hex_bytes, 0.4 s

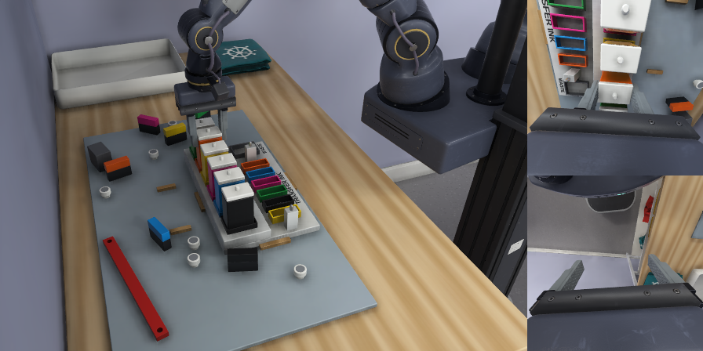R 327 262 1292, 0 100 0, -87 0 -50, 110. L -114 529 854, 0 100 0, -94 0 -35, 50. Base. Camera 644, 0 59 81, 100 0 0

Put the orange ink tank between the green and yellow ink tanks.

8008008008008008000007F8803838800800800752800800800
